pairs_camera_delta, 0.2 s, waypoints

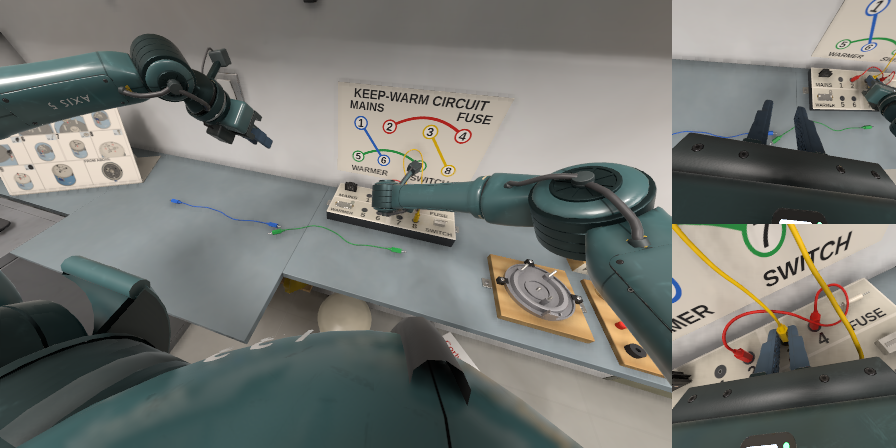R 203 -80 679, 45 -9 89, 83 40 -37, 13. L -171 -189 504, 31 11 95, 88 34 -33, 30. Base. Head 18 47. Camera 1409, 0 -68 -73

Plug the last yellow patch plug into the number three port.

R: position x=+0 y=+2 z=+2 rotation rx=-0.4 ry=-0.2 rz=+0.1 grip=-13 | L: position x=+0 y=+0 z=+0 | base forward=+0 left=+0 turn_left=+0.0 | head pan=-0.1 tilt=-0.1
